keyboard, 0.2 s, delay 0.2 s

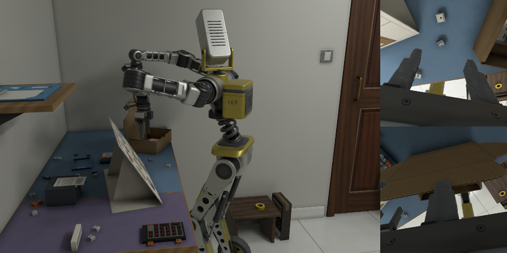R -293 386 1908, -1 100 0, 29 0 96, 0. L -230 538 1666, 0 100 0, 28 0 96, 61. Base. Camera 685, 0 29 96, 100 1 0

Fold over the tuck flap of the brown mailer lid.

R> d14 f15 s4
